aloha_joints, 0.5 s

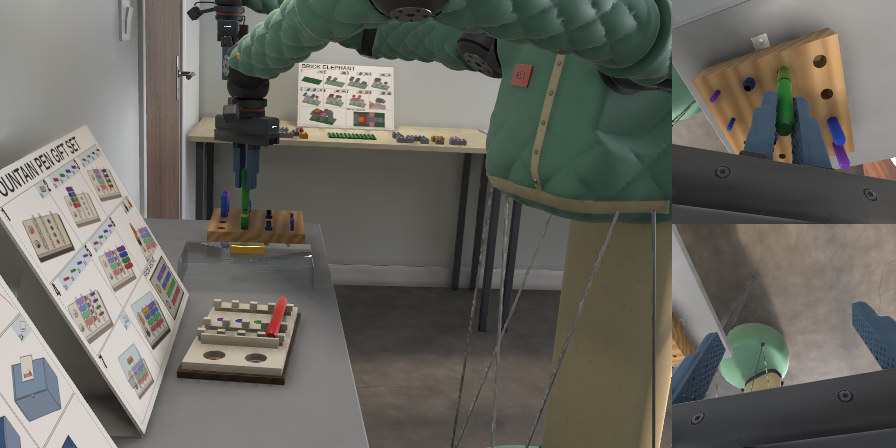R joints 127 93 -114 116 -86 103 -137, 551 -633 305, 0 0 -100, -34 -94 0, 110. L joints 100 10 -107 102 96 -73 129, 652 -182 140, 0 0 -100, 63 -78 0, 14. Torso joints 646. Camera 1089 1123 422, -42 -87 -25, -91 42 5
[1.739, 0.174, -1.872, 1.777, 1.679, -1.269, 2.244, 0.13, 2.221, 1.630, -1.986, 2.020, -1.508, 1.791, -2.389, 1.00, 0.646]

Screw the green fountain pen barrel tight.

[1.709, 0.179, -1.847, 1.775, 1.651, -1.297, 1.127, 0.00, 2.222, 1.629, -1.984, 2.019, -1.506, 1.793, -2.389, 1.00, 0.645]
